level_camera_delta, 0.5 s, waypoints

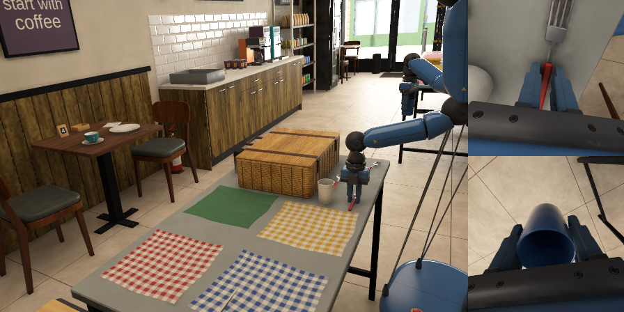R 839 450 1771, 0 100 0, -76 0 -65, 59. L 398 639 1194, 0 100 0, 88 0 -47, 18. Base. Camera 1451, -3 34 94, 100 7 0

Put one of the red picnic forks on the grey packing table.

R499500500500500500497 L500502500500500500490 B500500500
